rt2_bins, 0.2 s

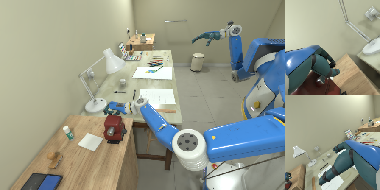R 405 -424 345, 53 74 -42, 83 -56 4, 96, tips 15 -12 123, 21 106 124, 4 106 125. L 813 182 76, 60 17 -78, -75 -21 -63, 11, tips 15 -27 125, 15 -63 126, 6 -44 74. Base. Camera 397 600 598, 34 -74 -58, -92 -39 -5

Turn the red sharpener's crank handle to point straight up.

0 128 128 128 128 128 128 0 128 128 128 128 128 128 128 128 128 128 128 128 128 128 128 248 128 125 128 129 131 128 128 128 128 128 128 128
